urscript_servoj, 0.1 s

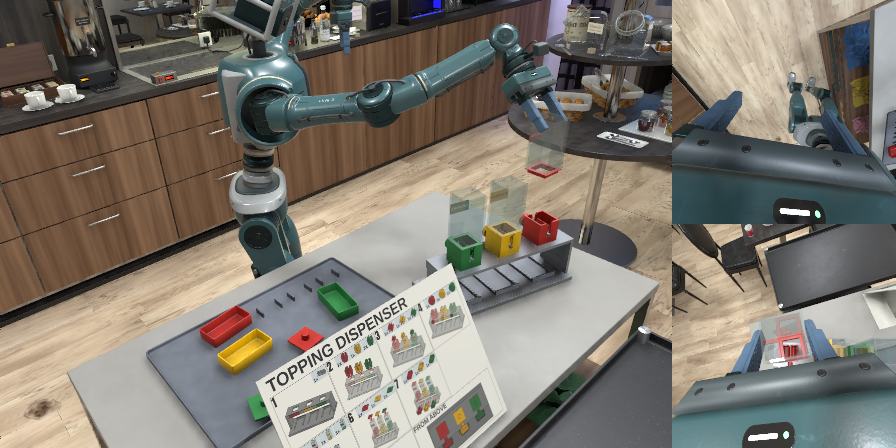R joints 100 35 -69 41 -145 90 55, 659 -520 413, 35 -62 -70, -86 -50 1, 56. L joints 157 64 -117 116 -50 110 -128, 300 292 430, 0 0 -100, 0 -100 0, 110. Torso joints 495. Base. Camera 124 -1580 831, 5 86 -50, 99 -9 -6
servoj([1.7453, 0.6172, -1.2026, 0.7226, -2.5361, 1.5764, 0.9625]) # right
rq_move(126) # right
servoj([2.7432, 1.1240, -2.0378, 2.0233, -0.8725, 1.9135, -2.2347]) # left
rq_move(0) # left
set_torso([0.495])
set_base([0.000, 0.000, 0.0000])

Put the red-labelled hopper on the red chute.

servoj([1.6542, 0.5927, -1.2148, 0.6977, -2.5469, 1.5077, 1.0498]) # right
rq_move(137) # right
servoj([2.7435, 1.1242, -2.0375, 2.0238, -0.8713, 1.9136, -2.2338]) # left
set_base([0.000, 0.000, -0.0001])
